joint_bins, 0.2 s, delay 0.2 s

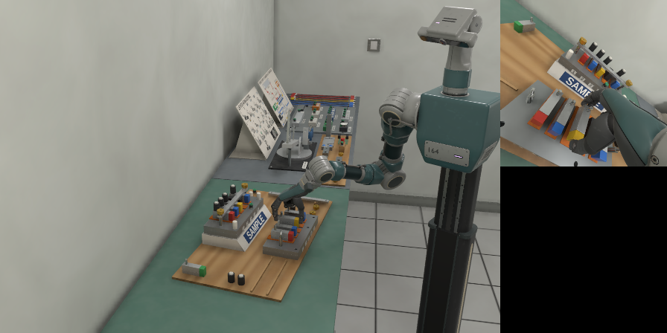R joints -29 13 33 130 -2 -84 49, 262 -443 85, 0 -1 -100, 38 -93 1, 71, tips 15 5 125, 24 91 125, 6 91 125, -10 43 56, -22 41 51. Torso joints 842. Base. Camera 1581 572 959, -69 -62 -38, -67 74 -1

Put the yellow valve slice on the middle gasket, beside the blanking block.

128 127 127 126 127 130 128 149 128 128 128 128 128 128 128 128 128 128 128 128 128 128 128 128 128 128 128
